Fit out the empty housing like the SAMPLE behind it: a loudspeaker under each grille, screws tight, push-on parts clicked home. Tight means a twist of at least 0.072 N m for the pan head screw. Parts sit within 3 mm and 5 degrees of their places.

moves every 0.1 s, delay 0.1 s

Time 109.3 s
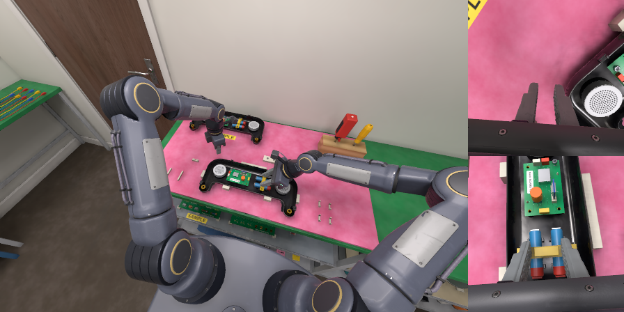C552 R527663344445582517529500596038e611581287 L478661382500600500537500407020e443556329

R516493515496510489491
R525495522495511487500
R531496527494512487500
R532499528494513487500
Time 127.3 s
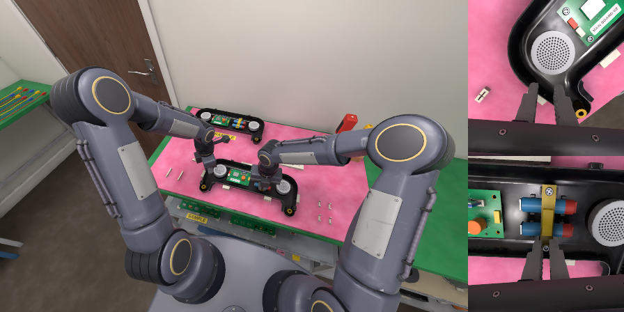C552 R526666336500600500599500484008e569555297 L470661356500600500536500407020e438544315

hold
R500500499501500500507
hold
R500500499500500500500
hold
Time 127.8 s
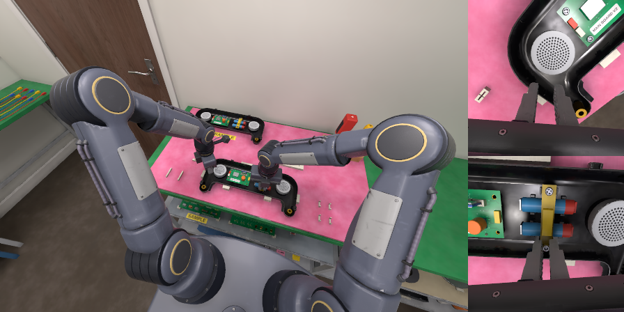C552 R526666336500600500599500484008e569555297 L470661356500600500536500407020e438544315

R500498499 L502499500
R500494499 L509498502
R502490499500499500505 L518498505500501500500
R509490502500494500500e512500496 L532499510500502500500
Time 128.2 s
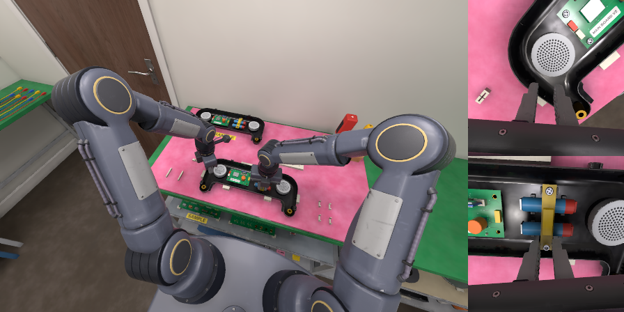C552 R526666336500600500599500484015e569554297 L472661357500600500536500407020e438545315

R518493506500489500500 L544499513500503500500
R532495511500485500500 L550499515500503501500
R543496515500482500500 L550499515500503500500
R547497517500481500500 L548500514500503500500
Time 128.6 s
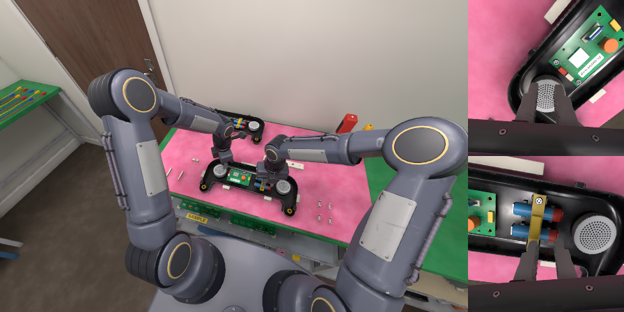C552 R534662339500600500600500499020e576555294 L489661362500600500533500406020e448549322

R548498517500480500500 L548501515501503500500
R547499517500480500500 L548502515501503500500
R546500516501481500500 L548503515500503499500
R544502515501482500500 L548505515500503499500
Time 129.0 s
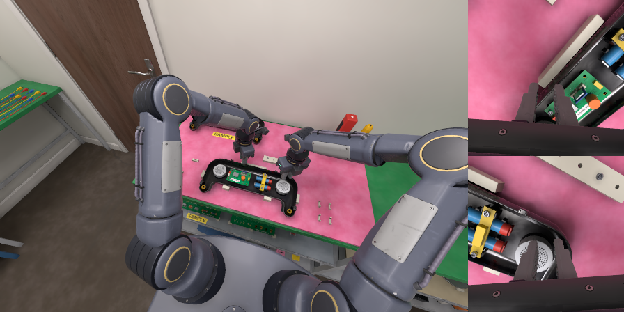C552 R555662347500600500596500528020e588559291 L510662369499600500528500404020e462556329

R540504515500482500500 L548506515
R529506510500484499500e516517502 L545507514501502500500
R518506506500487499500e512513501 L540507513501503500500
R507503502500492500500e505507502 L529506509
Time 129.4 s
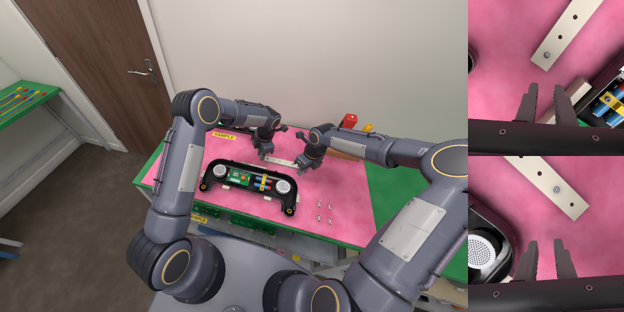C552 R571663353500600500586500551020e597564290 L530664375500600500525500403020e476566334

L516504505500501499500
L507502502
hold
hold
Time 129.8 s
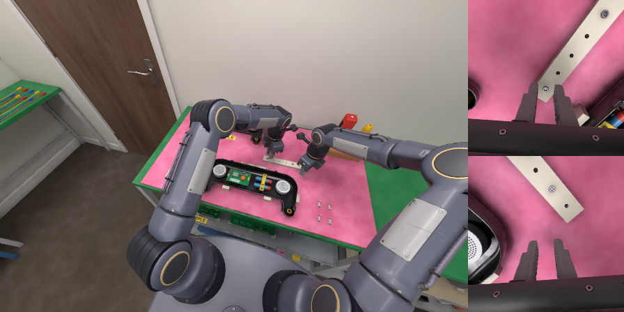C552 R573664353500600500582500558020e598566290 L539667378500600500523500403020e483573336

hold
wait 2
L498499499
hold
hold
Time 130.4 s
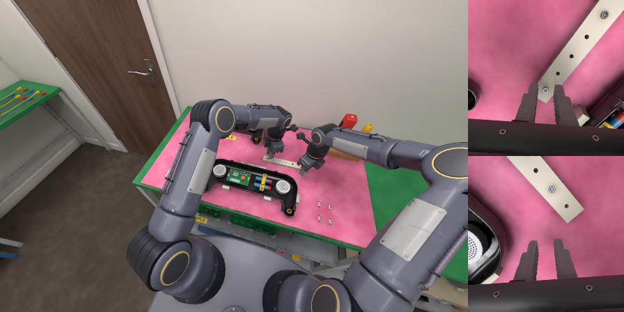C552 R573664353500600500582500557020e598566290 L539667378500600500523500403020e483573336

hold
L499505499
L498509499
R499500500 L498509499
L499505499
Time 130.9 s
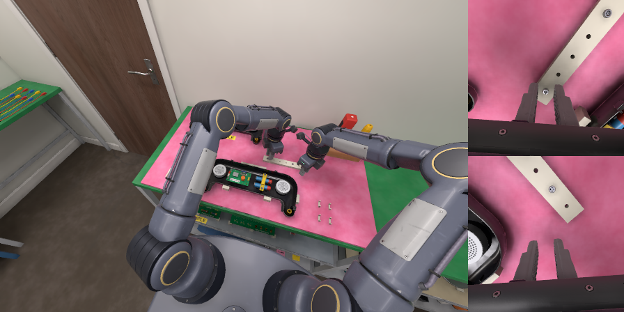C552 R573664353500600500582500557020e598566290 L539669378500600500523500403020e483574336

R499499499 L499504499
L499503499
L499502499
hold
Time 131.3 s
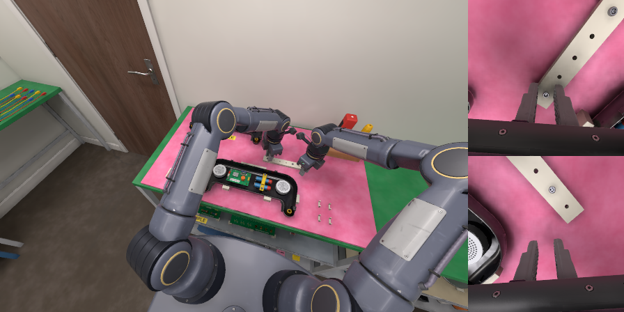C552 R573664353500600500582500557020e598566290 L539671378500600500523500403020e484575337

hold
L499500499500500500487
hold
hold
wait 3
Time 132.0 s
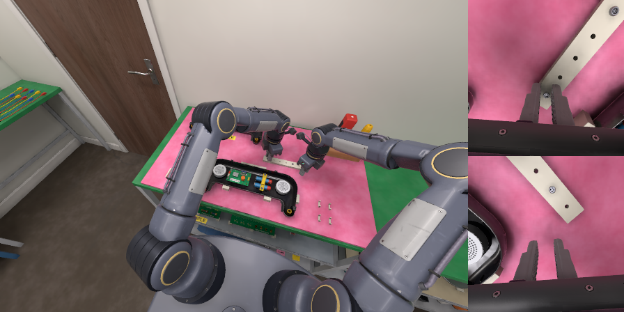C552 R573664353500600500582500557020e598566290 L539671379500600500523500403009e484575337

hold
hold
R498499501500496500500 L500494499
R497500505500490500500 L500485499
R496501510500485500500 L497479497
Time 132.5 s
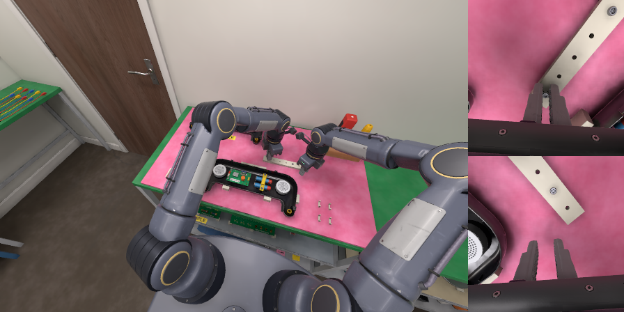C552 R573664354500600500579500561020e598566291 L539670378500600500523500403008e484575337

R494502515500482500500 L491481491500499500500
R492502518501481500500 L484484484500498500500
R492503520501481500500 L476484476500496500500
R492502519500481499500 L470487471500495500500
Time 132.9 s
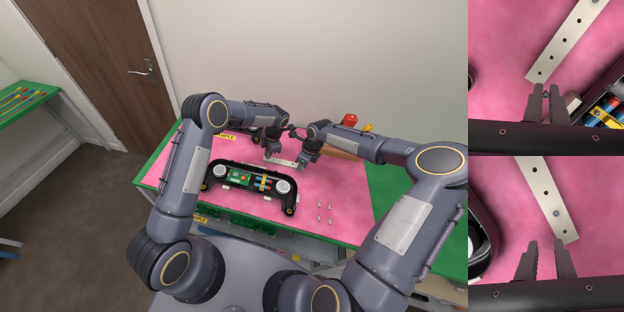C552 R570666361499600500560500580020e597571295 L534662373500600500525500403008e479567334

R492502517500481499500 L469491469500496500500
R494502514501482500500 L470498470500496500500
R497501510501484500500 L472507472500496500500
R498500505500488500500 L477514477500496500500
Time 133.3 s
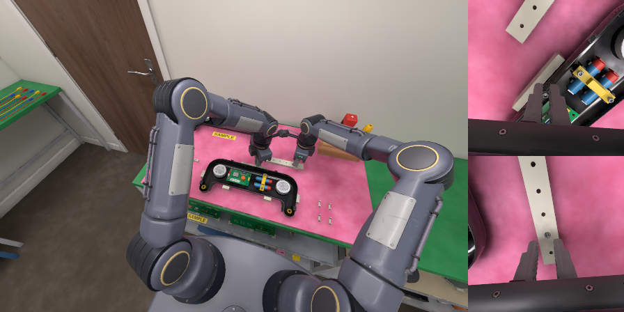C552 R568667369500600500536500593020e594577301 L521660361500600500532500405008e469555327

L484519485
L491517492499499501500
L496508496
L500501498500500500500
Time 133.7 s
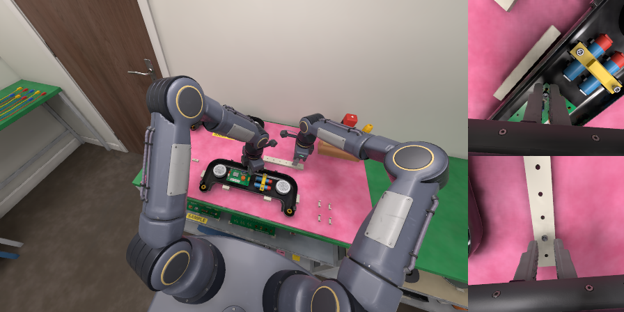C552 R568667369500600500529500596020e594578302 L515667355500600500535500406008e467553326

hold
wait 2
R499499500
L500500499e498503503
hold
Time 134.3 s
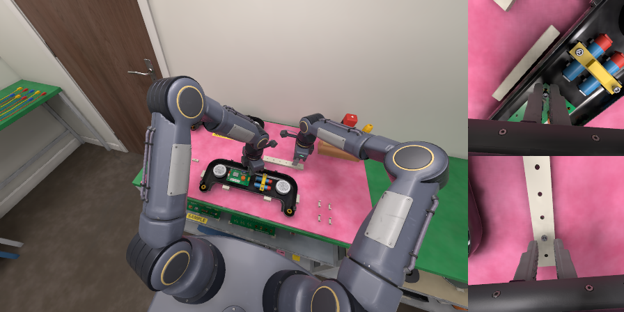C552 R568667370500600500529500596020e594578302 L516667355500600500534500406008e467553326

hold
hold
R500504498 L499501499
R500508497 L499502499
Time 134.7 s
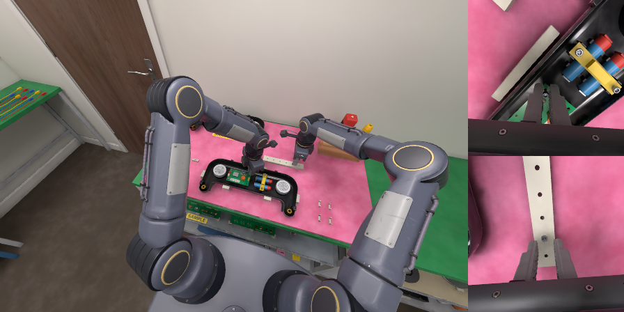C552 R568667370500600500529500596020e594578302 L516667355500600500534500406008e467554327

R500508497 L499503499
R500505499 L499502499
R500504499 L499503499
R500503499 L500503500
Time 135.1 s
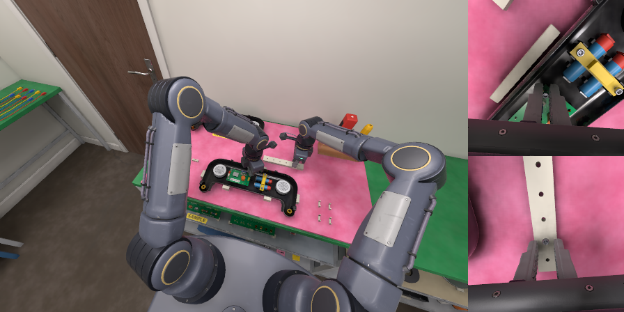C552 R568670369500600500529500596020e594579302 L515669355500600500534500406008e467554327

R500502499 L500502500
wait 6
R500500500500500500487 L500500499500500500507
hold
hold
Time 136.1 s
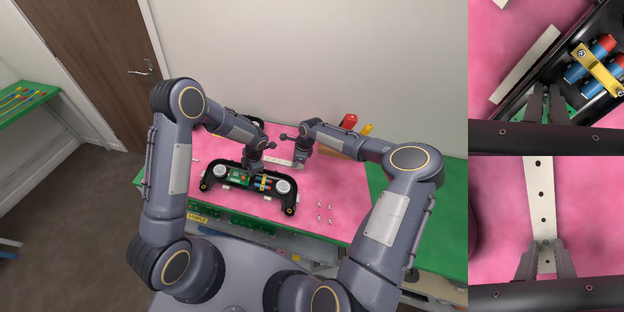C552 R568671369500600500529500596020e594580303 L516669355500600500534500406008e468555328

hold
hold
hold
hold
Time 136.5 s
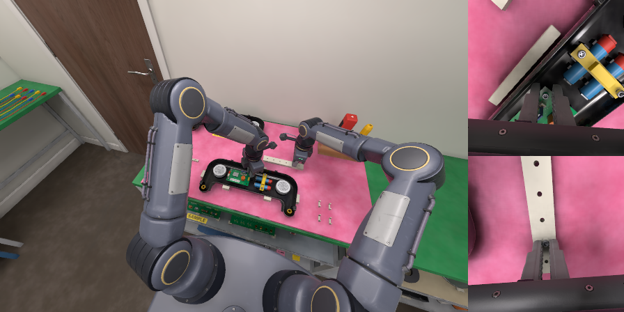C552 R568671369500600500529500596008e594580303 L516670355500600500534500406015e468555328

hold
R499495498 L499494500
R499485498e502497497 L499484500
R495479497500501500500 L495478500501500500511
R488482493500504500500 L488480500
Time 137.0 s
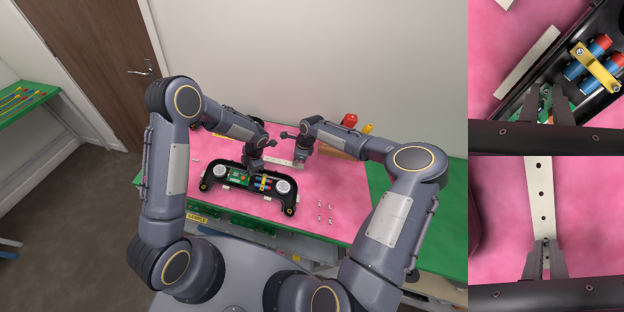C552 R568667369500600500529500596008e594579302 L515665355500600500534500406015e466553326

R476485488500508500500 L475485502500500500522
R464486482500512500500 L462490504
R455487478500515500500 L453494505500499500525
R453490477500515500500 L452498505
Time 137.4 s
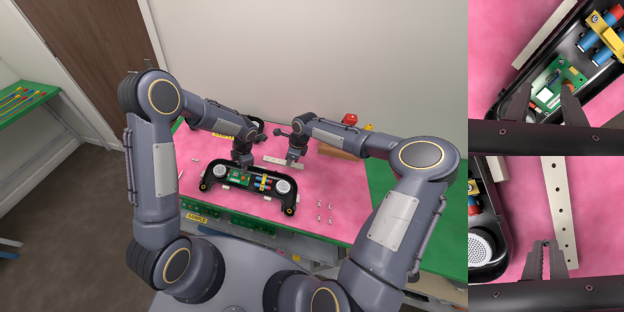C552 R556661363500600500542500591008e591572300 L503659357500600500535500406044e457549322

R453495476500516500500 L451500506500500500510
R453500476500516500500 L451502506
R453504477500516500500 L451503506500499500511
R454508477500516500500e475497509 L452504505
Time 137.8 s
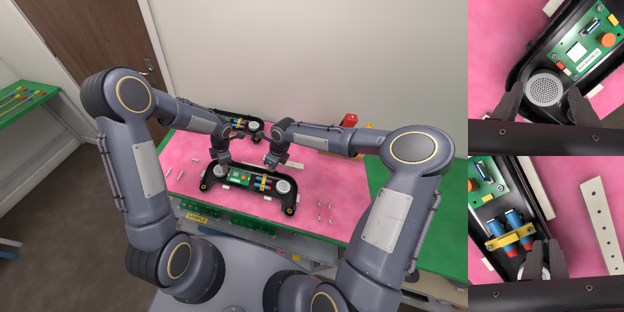C552 R535660353500600500562500578008e582565300 L482660360500600500535500406065e445546319

R456510477500515500500 L453504505
R459511478500514500500 L452504505
R467511483500511501500 L452503505
R478510489500508501500 L453503505
